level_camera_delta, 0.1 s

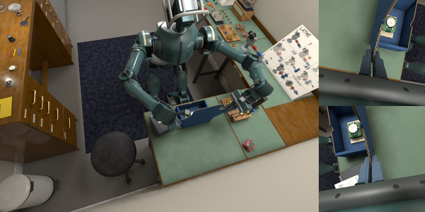R 143 747 281, 49 86 13, 28 -1 -96, 4. L 406 744 355, -47 87 -13, -28 -1 96, 6. Base. Camera 897, 5 89 45, 100 -6 0

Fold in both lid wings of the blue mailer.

R500500500500500500496 L500500500500500500494 B500500500
